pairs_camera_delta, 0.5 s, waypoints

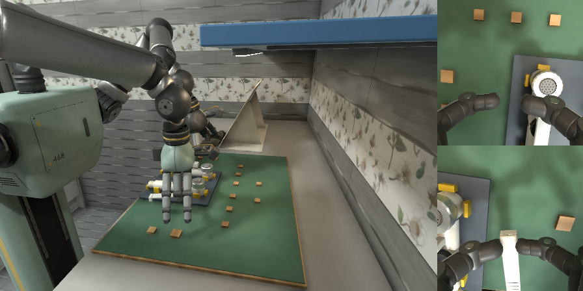R -91 126 585, 2 93 38, 1 38 -93, 12, tips 0 -16 129, 23 86 142, 0 13 131, -23 84 142. L -38 20 772, 31 87 37, -19 44 -88, 20, tips 0 20 129, 23 -98 133, 0 -18 130, -23 -102 129. Base. Camera 397, -2 -93 -37

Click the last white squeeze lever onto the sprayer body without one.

R: position x=-10 y=-42 z=+42 rotation rx=+0.0 ry=+12.1 rz=+4.9 grip=-12 thumb thumb_x=+0 thumb_y=+9 thumb_z=-6 index index_x=+0 index_y=-7 index_z=+3 middle middle_x=+0 middle_y=-14 middle_z=-8 ring ring_x=+0 ring_y=-4 ring_z=+2 | L: position x=+35 y=-13 z=+36 rotation rx=+0.1 ry=-2.0 rz=+4.1 grip=+1 thumb thumb_x=+0 thumb_y=-1 thumb_z=+0 index index_x=+0 index_y=-3 index_z=-3 middle middle_x=+0 middle_y=+1 middle_z=+0 ring ring_x=+0 ring_y=+0 ring_z=+0 | base forward=+0 left=+0 turn_left=+0.0
